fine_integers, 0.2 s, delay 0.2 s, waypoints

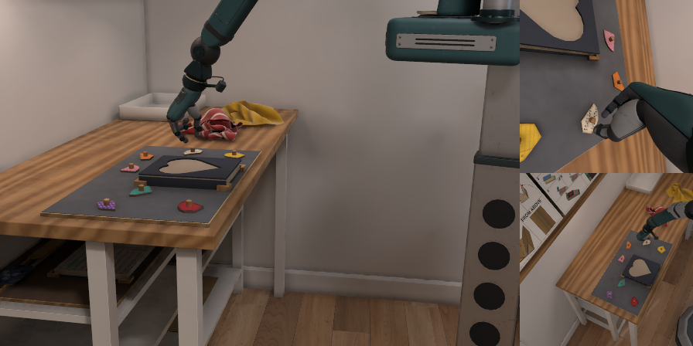R 699 8 859, -3 -47 -88, 67 65 -37, 8, tips 15 30 125, 15 63 126, 7 43 74. Camera -166 1413 1207, 41 -87 -26, -90 -43 1
69881,848,85950,10572,27173,-6939,847,1491,2995,12474,1510,6340,12556,655,4343,7366

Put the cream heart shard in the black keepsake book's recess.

69997,-224,86102,22138,22169,-276,809,1509,3003,12477,1484,6279,12505,650,4355,7394
